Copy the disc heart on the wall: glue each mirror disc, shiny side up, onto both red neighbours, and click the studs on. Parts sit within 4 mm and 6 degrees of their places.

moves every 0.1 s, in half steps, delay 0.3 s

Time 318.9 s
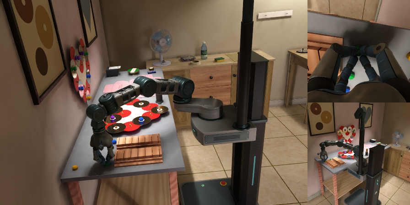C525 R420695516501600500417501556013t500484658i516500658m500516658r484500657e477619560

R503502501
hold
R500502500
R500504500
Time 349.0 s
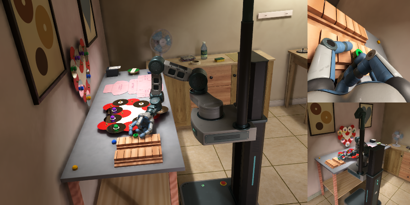C525 R458690563454526415412500547048t500467658i477500598m500534658r513500633e494614635

Rt500505500m500496500
Rt500505501m500496501
Rt500506501
Rt500507500m500496501
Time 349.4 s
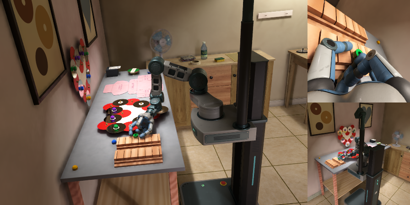C525 R458690563454526415412500547046t500467658i477500598m500533658r513500633e494615635

Rt500508499
Rm500496501
Rm500496500
hold
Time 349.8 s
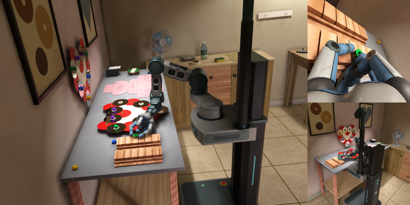C525 R458690563454526415412500547033t500476658i477500598m500528659r513500633e494615636

Rm500496500
hold
Rm500496500
hold
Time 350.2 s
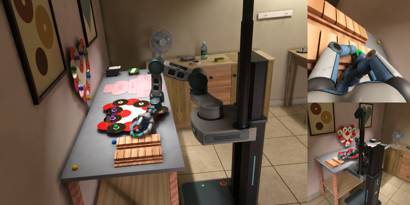C525 R458690563454526415412500547025t500480658i477500598m500524659r513500633e494615636

Rt500501499m500496500
Rt500502499
R502494499
R502486499t500503498m500496500
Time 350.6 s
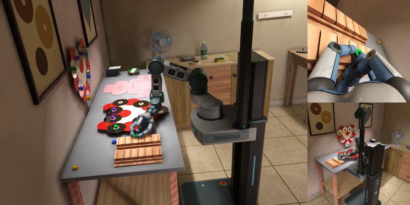C525 R458690563454526415412500547024t500479658i477500598m500522660r513500633e494615636

R500478500
R500472500
R500474500507496510500
R499482498519490526500
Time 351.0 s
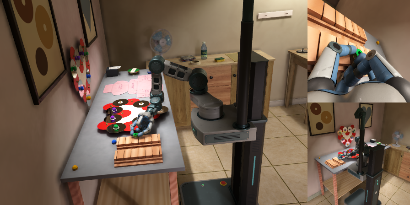C525 R458688563454526415412500547023t500480657i477500598m500522661r513500633e494614635

R499488498533482546500
R500494500545476563500
R500498500551472571500e540470486
R498498501551470571500
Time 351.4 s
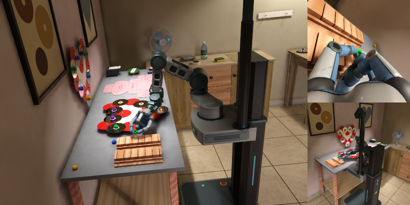C525 R458684563455528415411484542023t500480657i477500598m500522662r513500633e497607634

R497498499551466571500
R497498499553464570500
R498498501553464570500
R500498500551462569500
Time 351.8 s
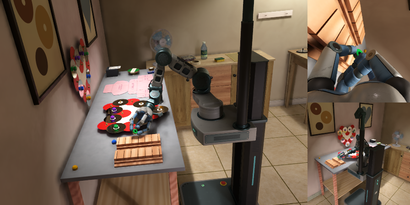C525 R457683563456536418428431508023t500480657i477500598m500522662r513500633e505601632

R498498501551458569500
R497498499550456567500
R497498499548456568500
R500498500544456570500
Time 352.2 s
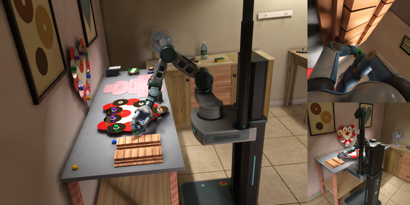C525 R457683563458545421476411462023t500480657i477500598m500522662r513500633e511596629

R498498501541454571500
R500498500538454571500
R498500501538454571500
R500500500539454572500e519514498
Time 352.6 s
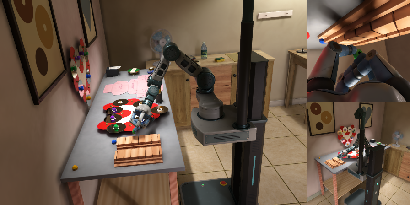C525 R457683563459550424535432436023t500480657i477500598m500522662r513500633e516594627

R499500498532460562500
R500500500524470546500
R498508501512482530500
R498522501501494515500
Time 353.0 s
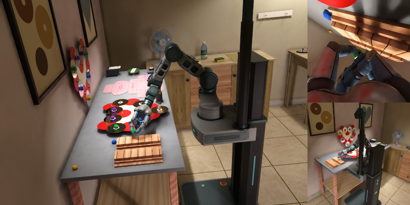C525 R457683563459550424580481444023t500480657i477500598m500522662r513500633e519595627

R501526502495500504500
R501526502
R502520499
R499512498
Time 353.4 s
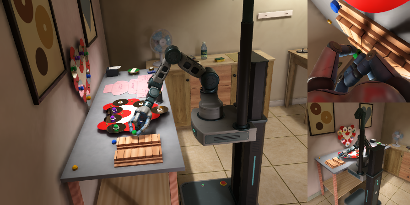C525 R456685563458548423588500453023t500480657i477500598m500522662r513500633e518598627

R499506498
R500502500
hold
hold
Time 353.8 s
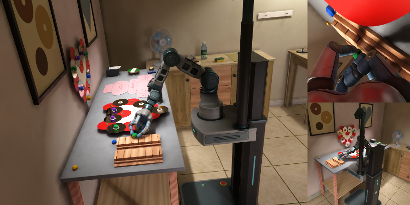C525 R456689563458547422588500452023t500480657i477500598m500522662r513500633e516602628

Rt500496500m500504500
Rt500495499
Rt500495499
Rt500493500m500504500
Rt500492501
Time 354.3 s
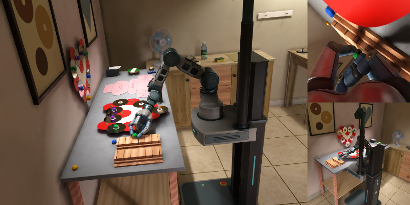C525 R457689563458547422588500452026t500478656i477500598m500523662r513500633e516602628

Rm500504500
Rt500497501m500504499
hold
Rm500504500
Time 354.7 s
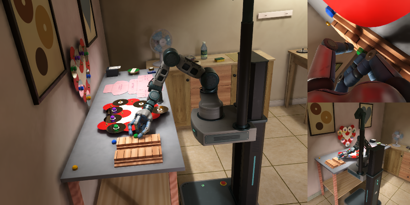C525 R457689563458547422588500452039t500470656i477500598m500528662r513500633e516602628

Rm500504499
hold
Rm500504499
R500498500m500503499
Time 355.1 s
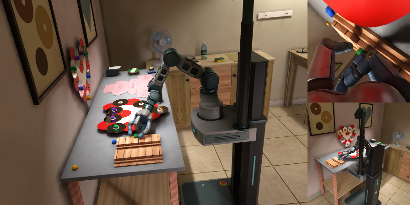C525 R457689563458547422588500452045t500468657i477500598m500531661r513500633e516602628

R502480504m500501499
R503460505502500499500
R504452505508502494500m500498498
R503456501515508486500
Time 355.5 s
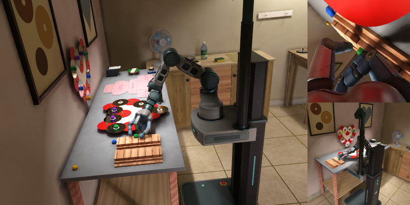C525 R457689563458547422588500452049t500468657i477500598m500536660r513500633e516602628

R501472497527514474500m500498498
R500488496536520468500
R498496496525516477500
hold
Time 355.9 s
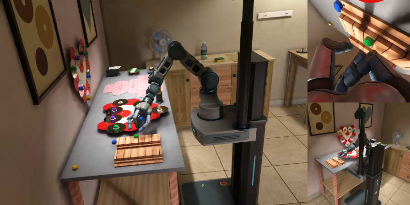C525 R457680564458556428586498449047t500468657i477500598m500534658r513500633e523592626

hold
hold
hold
hold
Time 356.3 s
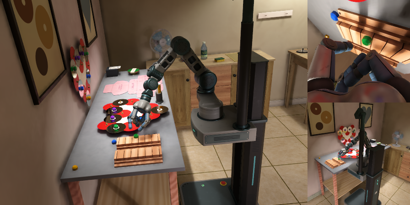C525 R457679564461570440580494441046t500468657i477500598m500533657r513500633e529584621

R498504496518510482500t500502500i538500552m500498500r459500522
R497506493537520467500i551500559r456500524
R495504489543524460500
R494504492543526460500i531500521
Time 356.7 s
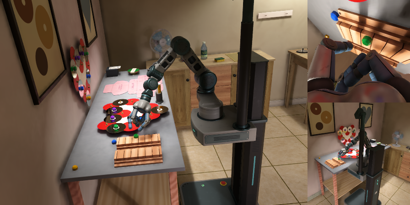C525 R457679564461570440580494441046t500468657i477500598m500533657r513500633e529584620

R493506494546526461500i515500507r495500502
R494506492546526461500
R496506491538522464500
R497506495531518472500
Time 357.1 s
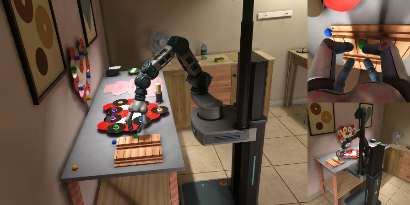C525 R457681563478593472566493425043t500470657i525500655m500531657r470500657e526582612

R499504498519510484500
R501502497508504494500i501500500
hold
hold
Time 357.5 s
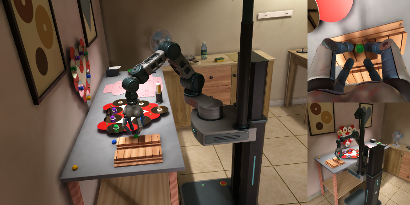C525 R456682563497600497554499416042t500470657i530500657m500531657r469500658e512585600

R500514500e502512499
R502528499e496516495
R502532499
R499528498
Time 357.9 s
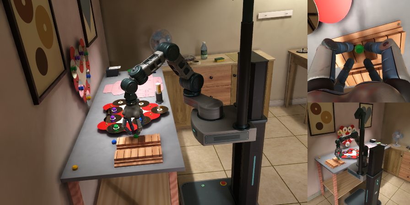C525 R456683562500600500553500415042t500470657i530500657m500531657r469500658e511586598

R500516500
hold
hold
Rt500504500i495500500m500496500r505500500
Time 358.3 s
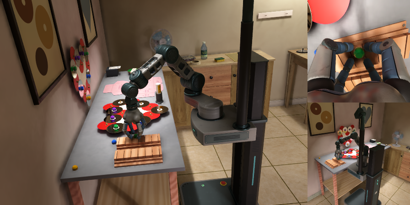C525 R456689562500600500553500415042t500470657i530500657m500531657r469500658e509589597

hold
Rt500504500i495500500m500496500r505500500
Rt500504500i495500500m500496500r505500500
Rt500504500i495500500m500496500r505500500
Rt500504500i495500500m500496500r505500500
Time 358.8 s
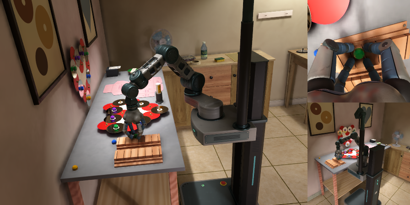C525 R456689562500600500553500415039t500472657i528500657m500529657r472500658e509589597

Rt500504500i495500500m500496500r506500500
Rt500504500i500500499m500496500r501500499
Rt500501500i497500499m500499500r503500499
Rt500504498i491500496m500494497r509500496
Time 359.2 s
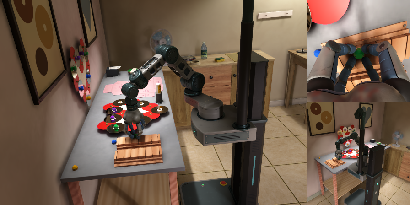C525 R456689562500600500553500415028t500477657i522500658m500524657r478500658e509589597

Rt500507496i485500493m500488494r515500493
Rt500509495i483500492m500485492r517500491
Rm500486493r517500492
hold
hold
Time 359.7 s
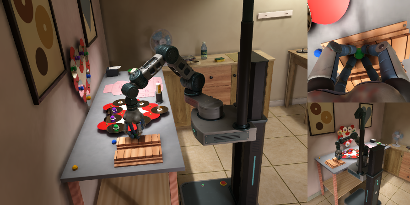C525 R457689562500600500553500415024t500480657i521500657m500522657r479500658e509589597

R500480500
R499456503
R496438515
R490434536500502500500
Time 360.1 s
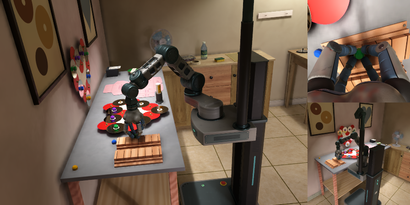C525 R457689562500600500553500415023t500480656i521500657m500522657r479500657e509589597

R480454574500506500500
R469482608501508502500
R466498625503508501500
R465500627503508501500
